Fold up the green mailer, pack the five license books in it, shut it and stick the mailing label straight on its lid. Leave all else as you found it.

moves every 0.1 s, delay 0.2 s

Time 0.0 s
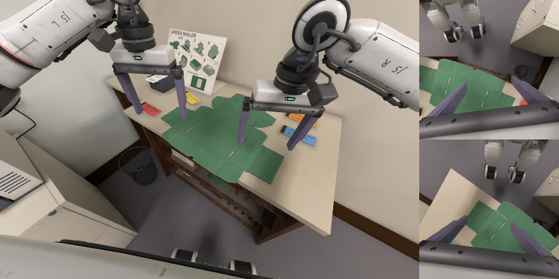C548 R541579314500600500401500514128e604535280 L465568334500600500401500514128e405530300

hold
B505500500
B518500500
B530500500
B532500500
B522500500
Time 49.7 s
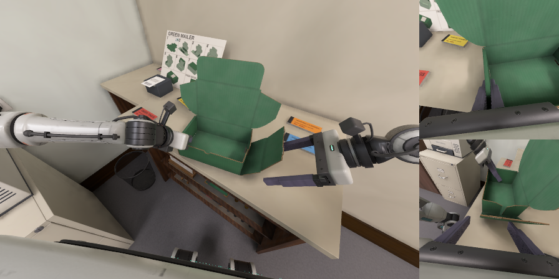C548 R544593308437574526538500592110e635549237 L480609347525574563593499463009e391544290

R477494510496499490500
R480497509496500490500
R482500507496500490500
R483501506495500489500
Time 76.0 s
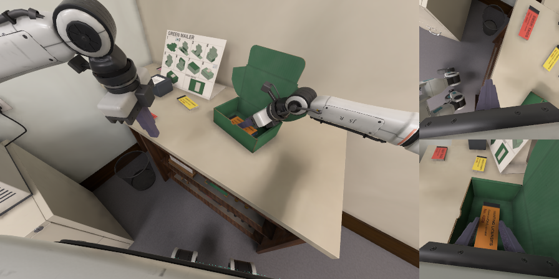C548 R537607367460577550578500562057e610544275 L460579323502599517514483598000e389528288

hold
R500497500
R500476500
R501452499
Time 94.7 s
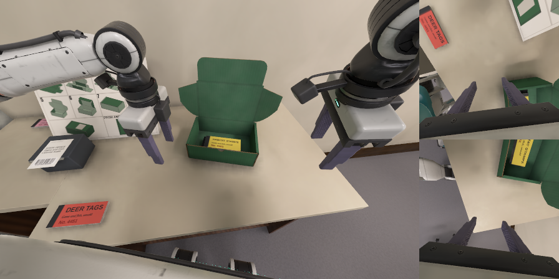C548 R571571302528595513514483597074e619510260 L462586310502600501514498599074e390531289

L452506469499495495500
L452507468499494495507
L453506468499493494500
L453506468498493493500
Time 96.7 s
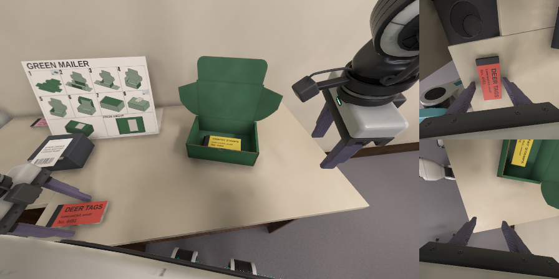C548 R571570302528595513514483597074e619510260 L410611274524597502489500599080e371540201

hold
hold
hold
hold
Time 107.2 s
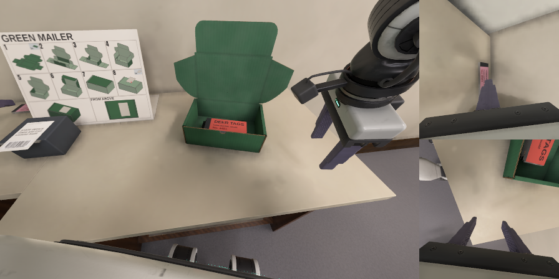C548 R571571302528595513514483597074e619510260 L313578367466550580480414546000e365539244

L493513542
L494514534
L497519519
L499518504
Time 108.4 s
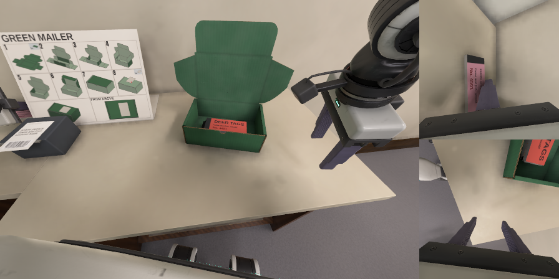C548 R571571302528595513514483597074e619510260 L312589371466555576478417551000e367538252

L505501467494501497500
L505501467495501498500
L505501467495500498500
L504501467494500497500e500508474
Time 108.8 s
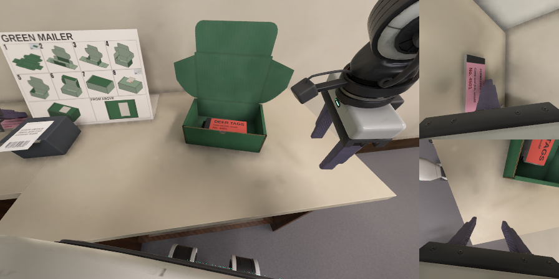C548 R571571302528595513514483597074e619510260 L315590356468562571476422557000e364540238

L504501467494500497500
L505501467495500497500
L505501466495500498500
L505501467495501498500
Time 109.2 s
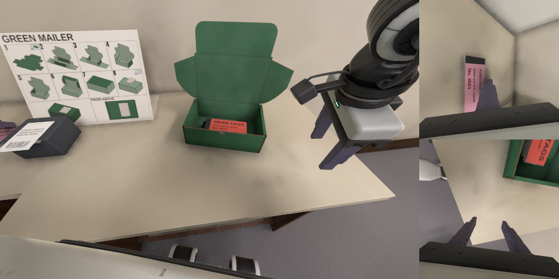C548 R570571302528595513514483597074e619510260 L317590341471569566472428563000e365544226

L504500467494501497500
L504500471495500497500e503506484
L503500485e502505491
L501501496
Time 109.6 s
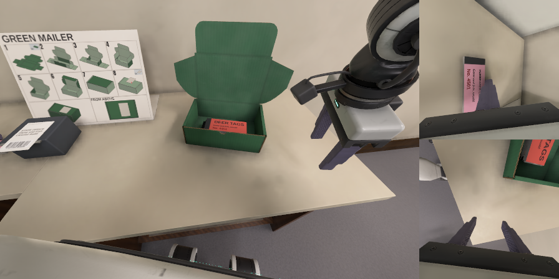C548 R571571302528595513514483597074e619510260 L319590326473575560470434569000e366545217

L500501500
hold
R500499500 L499500500499500500500
R500494500e500495500 L499495500e500493501
R500486500e500486500 L500486500e500485500
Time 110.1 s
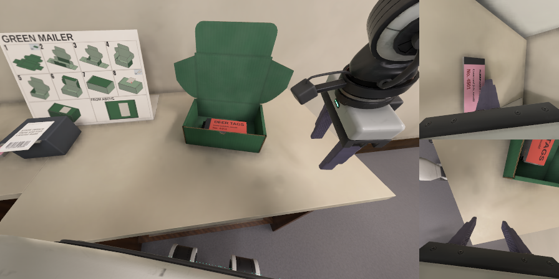C548 R571571302528595513514483597074e619510260 L319590325474576560470435569000e366546216

R500479500e500480500 L501478500e500480500
R500475500e500478500 L500474500e500479501
R500475500e500478500 L500475500e500479501
R500478500e500478500 L500478501e500478500
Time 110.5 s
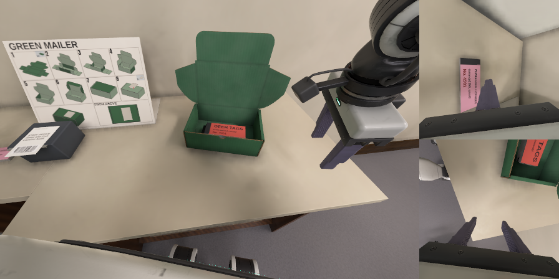C548 R571570302528595513514483597074e619510260 L319589325474576560470435570000e366545216

R500479500e500479500 L500479501e500478500
R500482500e500480500 L500483500e500480500
R500490500e500485501 L500490500e500484499
hold
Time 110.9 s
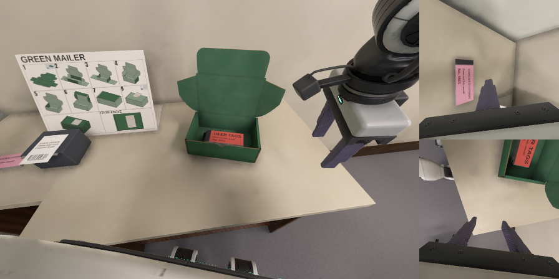C548 R571570302528595513514483597074e619510260 L319589325474576560470435570000e366545216

hold
hold
hold
hold
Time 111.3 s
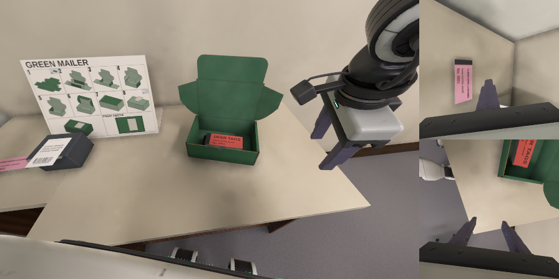C548 R571571302528595513514483598074e619510260 L319590325474576560470435570000e366545216

L502501493487504496529
L505503486475508492540
L508503485471510491540
L508503483470510491540
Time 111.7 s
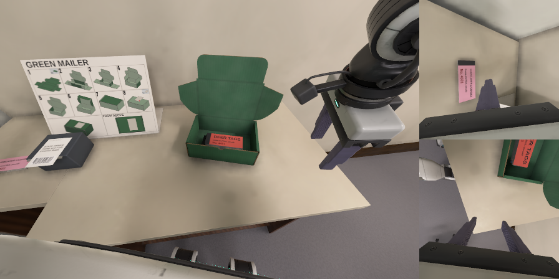C548 R571571302528595513514483597074e619510260 L320591322481587546471450582000e365542224

L507501483469509491540
L507500484471509492540
L506500490482506495540
L503499496493502498523
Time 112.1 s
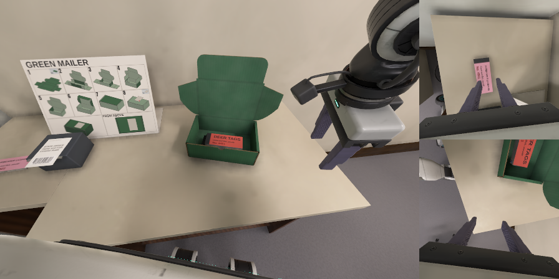C548 R571571302528595513514483597074e619510260 L323592315499600506480494598063e366536250

L500499498
hold
L500504500500500500495
L500525498500499500500
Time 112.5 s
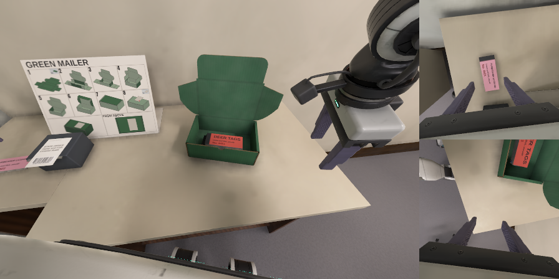C548 R571571302528595513514483597074e619510260 L324591314501600500482500598086e368536255

L500545497500498501500
L500545497
L501532499
L500516500
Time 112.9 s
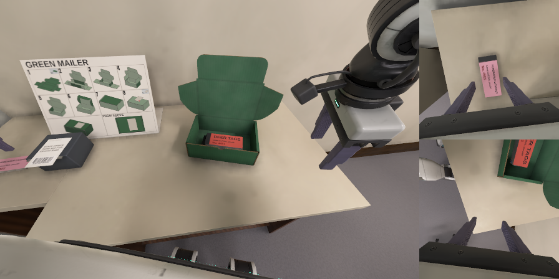C548 R571571302528595513514483597074e619510260 L324607313500600499481501598081e367538252

L500505500500499499464
hold
hold
hold
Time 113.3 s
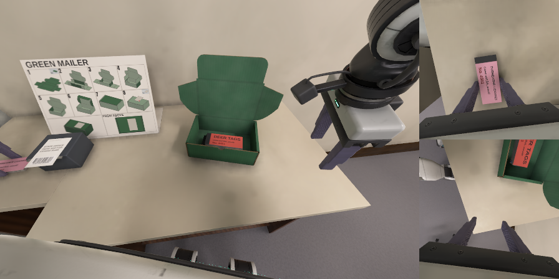C548 R571571302528595513514483597074e619510260 L324611313501600499480501598057e367539252

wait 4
L500499499
hold
hold
hold
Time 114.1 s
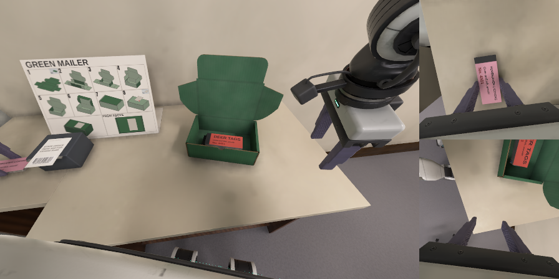C548 R571571302528595513514483597074e619510260 L324611313501600500480500598057e367539252

L505475497
L512451494
L517443491500501500500
L523448493
L536461499499502500500
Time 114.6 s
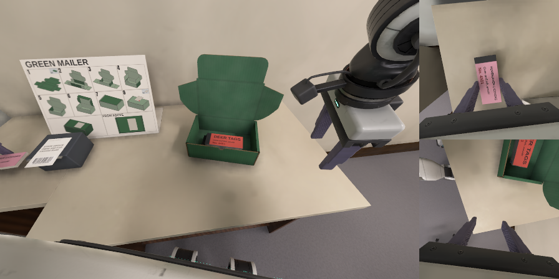C548 R571571302528595513514483597074e619510260 L327597311500600500480500598057e366537246

L549475504499503500500
L555488507499504499500
L558496509500505498500
L560500511500505499500
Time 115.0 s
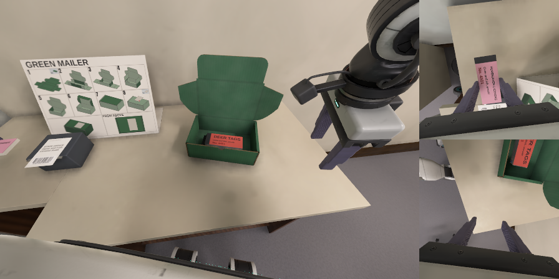C548 R571571302528595513514483597074e619510260 L344582312499600501483499599057e365537242

L561501511499504499500
L561501510499504499500
L560500510500505499500
L560500511500505498500
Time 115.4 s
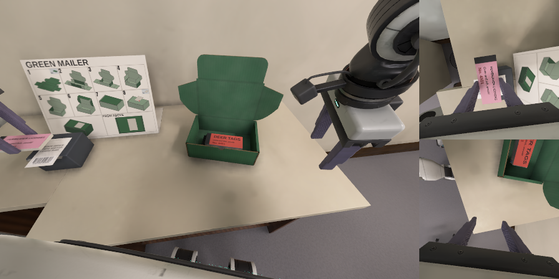C548 R571571302528595513514483597074e619510260 L370581317499600500490500599057e365536246

Re500500500 L560501511499505498500e507495526
L560501511499505499500e509492529
L560499511500504499500
L560500510500504499500
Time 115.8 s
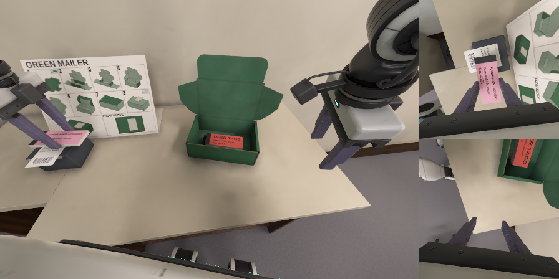C548 R571571302528595513514483597074e619510260 L396582321500600500497500600057e368535257

L559500510500505499500
L558500511500505500500
L558500510500505500500e525490537
L559500510500504499500
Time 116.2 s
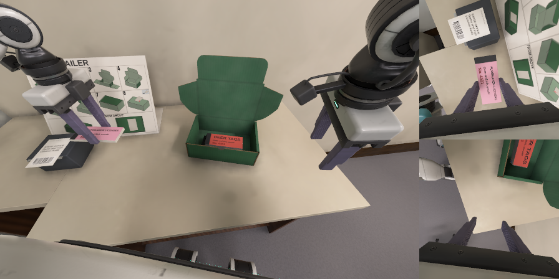C548 R571572302528595513514483597074e619511260 L422582326500600500504500600057e376532273

L558499511500504499500
L558500510500504499500
L559500509501504499500
L559500508501503499500
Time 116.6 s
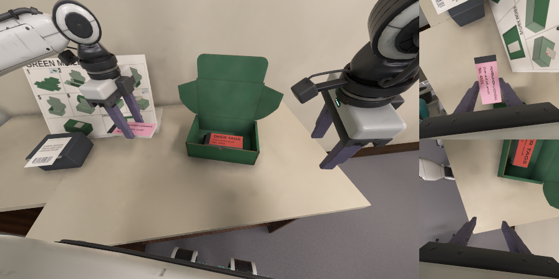C548 R571571302528595513514483597074e619510260 L448581331500600499511501599057e391528290

L559500507500502500500e545493527
L559501506500502500500e546493523
L559501504e549495520
L559501503e550497516
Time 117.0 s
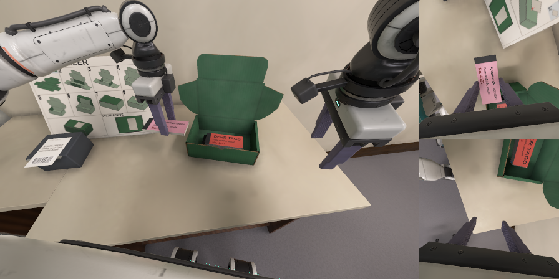C548 R571571302528595513514483597074e619510260 L474581335500600499515501599057e411526303

L559501503501500499500e551498512
L558503503e552499508
L555507503e550501504
L542524502
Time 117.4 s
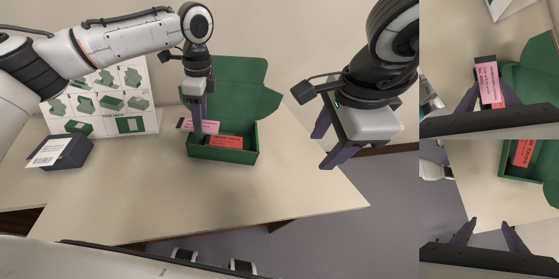C548 R571571302528595513514483597074e619511260 L500582336500600499516501599057e435525308

L525540501
L510540502
L502529501
L499515500
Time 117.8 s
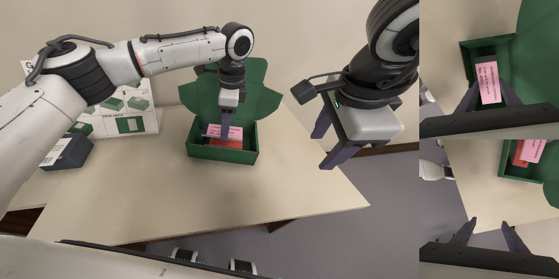C548 R571571302528595513514483597074e619511260 L516594337500600499516501599057e447532309

hold
hold
hold
L500500500500500500517
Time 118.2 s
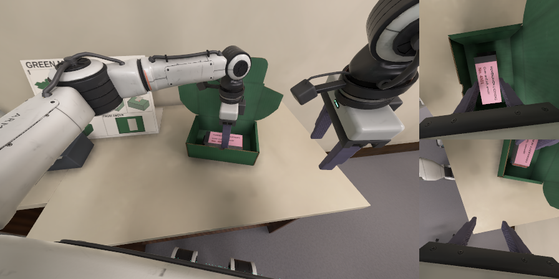C548 R571571302528595513514483597074e619511260 L516600337501600500516500599057e446534310

hold
hold
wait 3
R499499502500500501492 L499496500
R493494513499500504500 L499476501
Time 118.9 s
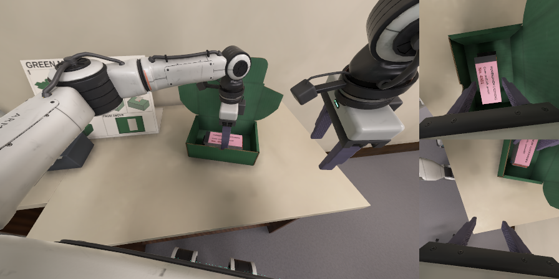C548 R571571302528595513514483597074e619511260 L516600337501600500516500599074e446534310

R487488525498500507483 L496456501500500500493e499475498
R485486529497499508500 L485452502
R485486530497499509483 L472458505499500499484
R484486530497500509500 L463465507499500498500
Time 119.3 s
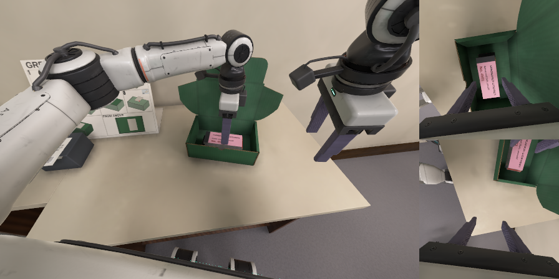C548 R567568309521597510515486598057e615510264 L515587337501600500516500599074e444526309

R484485531498500509492 L457469507499500498491
R485485531498499508500 L455471507499500498500e463489493
R487486531498499508496 L455471508499501498491e466489491
R490488532498500508500 L455471508e469490490
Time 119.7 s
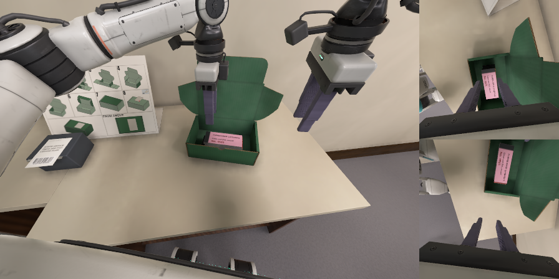C548 R560561323507600505516493598041e608510271 L498572340504600499516500599049e428521307

R495489534499500506500 L457472511499500499496e476487490
R499491535500500505500 L469476524499500498500e494486495
R503494535500500504500 L483480537
R505495532500500503500 L497486540499500499500
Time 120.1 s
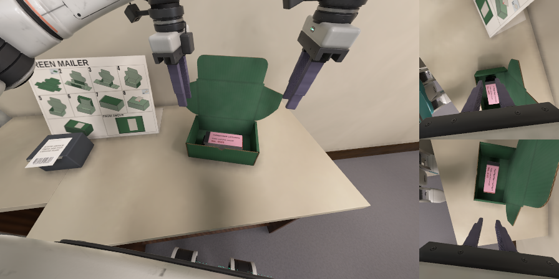C548 R556556337497600501516499599037e598510278 L479559345507600499516500599036e418516303

R505496527500500502500 L505492539
R504496522500500502500 L506495534
R502498513 L504497520
hold
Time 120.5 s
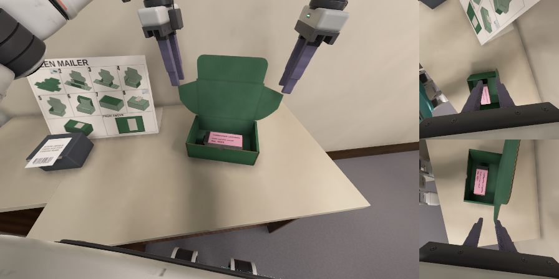C548 R558554350491600500516501599037e586510283 L477553362509600496517502599036e435513305

hold
L501501501501500500500
hold
hold
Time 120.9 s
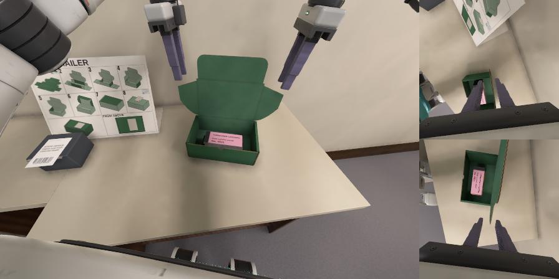C548 R558553352491600500516501599037e585510284 L478553365509600497517501599036e437512306

R501499500
L501501499
hold
hold
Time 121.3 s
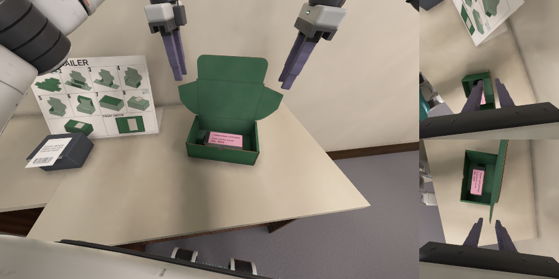C548 R558553352491600500516501599037e585510284 L478553365509600498517501599036e437513306

R500503501500500500493 L500503500500500500494
R499515501500499500500 L501515500
R498528501500498500491 L503528500500500500492
R498529501 L503529500
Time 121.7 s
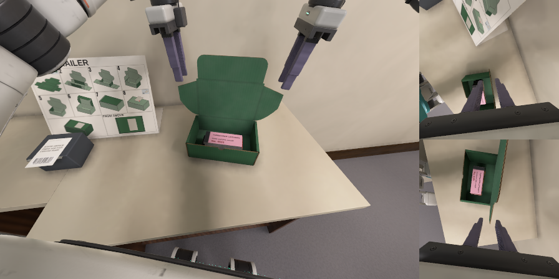C548 R558556352491600500515501599033e586511284 L478556365509600498517501599036e435514306

R499522500 L503522499499499500500
R500511500 L501511499
L501504500500500500500
R500500500 L500500500
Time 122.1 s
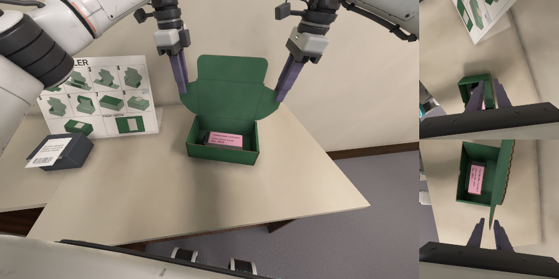C548 R557565352491600500514501599028e590516284 L479566364509600497516502599028e432520307

hold
hold
R500500500500500500472 L500500500500500500472
hold
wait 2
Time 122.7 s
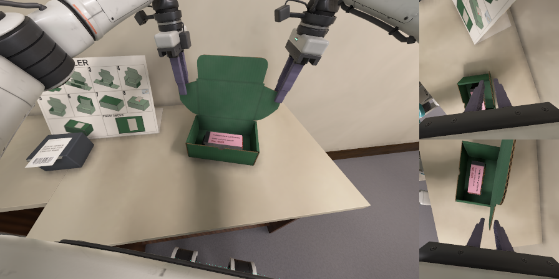C548 R557565352491600500514501599028e590516284 L479566364509600497516502599028e432520307

hold
hold
hold
hold
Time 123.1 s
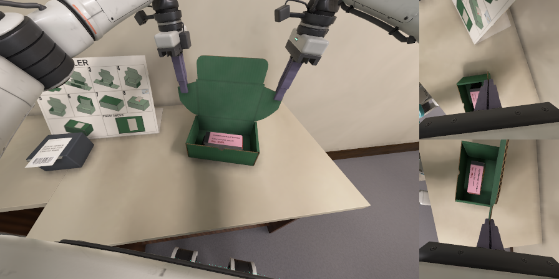C548 R557565352491600500514501599002e590516284 L479566365509600498516501599002e432520307

hold
hold
L499499499
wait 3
R498500493501513500500 L499499493501487500500e486496497
R496500487502525500500 L499499487502474499500e474496495
R495501485502529500500 L500499484502470499500
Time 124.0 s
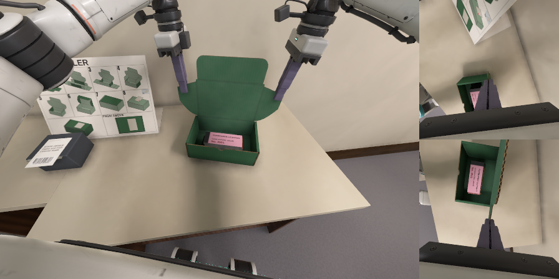C548 R557565351491600502522500598002e592516283 L479566363509600499508500600002e429519306

R494501486502530500500e516493489 L502500484501470499500
R493501487502531501500e512492491 L504500485501470498500
R492501488502531501500e508492492 L505500485502470498500
R491501490502531501500e505494494 L506501486502470498500
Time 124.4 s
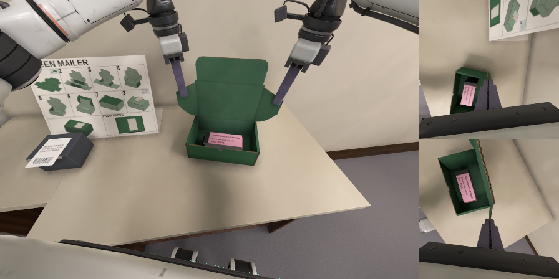C548 R554566345494599510563496578002e600513278 L479566357509599507463496593002e419519304

R490501491502531501500e502494496 L507501488501470498500
R489501492501530502500 L508501489501470497500
R488501493501530502500 L509501490501470497500
R488501495501531502500 L511500491500470497500
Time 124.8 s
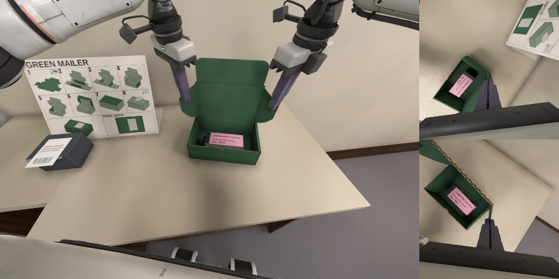C548 R550566341497599515591496542002e602511276 L482567351507599514426496567002e416517302

R488501496502531502500 L511501492501470497500
R488503496505529503500 L511503491504471496500e501494498
R488505494509527502500 L510505490508474495500
R490507491513521501500 L507507488512480494500
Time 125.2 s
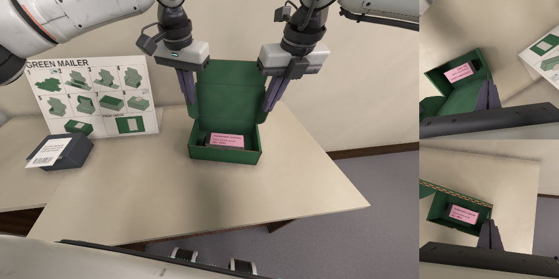C548 R544567339502598520600499497002e600508276 L487567347504598520404498527002e418515302

R492510489516514500500 L503510487515486493500
R495511487517508499500 L500512487516493494500
R498512487516503498500e506493492 L498513487515498496500
R500513489515499496500 L497513489515501498500
